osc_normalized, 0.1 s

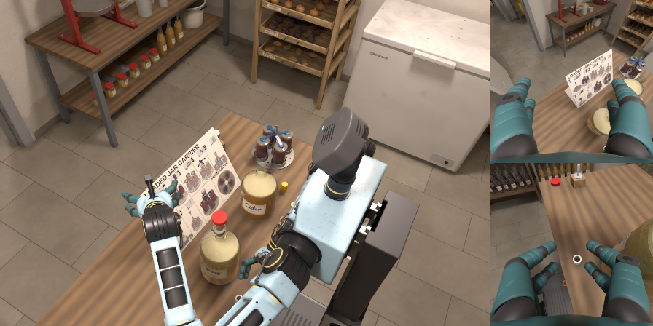R 202 147 901, 22 72 -66, 95 -30 0, 42, tips 18 -29 131, 19 29 131, -19 29 131, -19 -29 131. L 470 243 1305, 63 -53 -57, -64 -76 0, 112, tips 19 66 131, 19 -66 131, -19 -66 131, -19 66 131. Base. Camera -42 688 2198, 31 -57 -76, -86 -51 4

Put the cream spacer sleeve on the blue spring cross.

[0.030, -0.008, -0.065, 0.016, -0.004, -0.018, 0.25, 0.000, 0.000, 0.000, 0.000, 0.000, 0.000, 0.000, 0.000, 0.000, 0.000, 0.000, 0.000, 0.000, 0.000, 0.000, 0.000, 0.000, 0.000, -1.00, 0.000, 0.000, 0.000, 0.000, 0.000, 0.000, 0.000, 0.000, 0.000, 0.000, 0.000, 0.000, 0.000, 0.000, 0.000]
